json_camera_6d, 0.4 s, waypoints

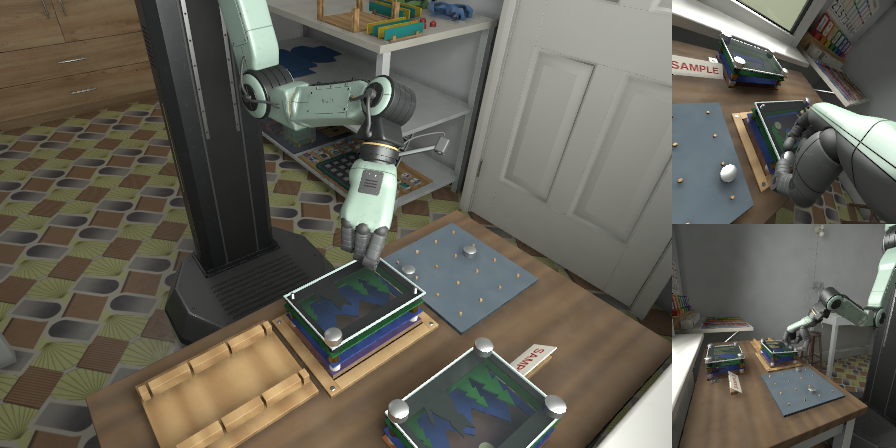R 65 58 767, -1 79 61, -30 58 -76, 7, tips 23 38 128, 25 73 129, 8 54 84, -13 51 74. Base. Camera 1304, 1 -79 -61
{"arm": {"position": [0.065, 0.058, 0.767], "rotation": [0.953, 0.191, -0.235, -0.302, 0.578, -0.758], "gripper": 0.007, "thumb": [0.023, 0.038, 0.128], "index": [0.025, 0.073, 0.129], "middle": [0.008, 0.054, 0.084], "ring": [-0.013, 0.051, 0.074]}, "base": [0.000, 0.000, 0.000]}

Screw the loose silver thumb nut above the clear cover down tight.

{"arm": {"position": [0.060, 0.059, 0.768], "rotation": [0.951, 0.196, -0.240, -0.309, 0.577, -0.756], "gripper": 0.013, "thumb": [0.022, 0.034, 0.128], "index": [0.024, 0.080, 0.130], "middle": [0.008, 0.054, 0.084], "ring": [-0.013, 0.051, 0.073]}, "base": [0.000, 0.000, -0.001]}
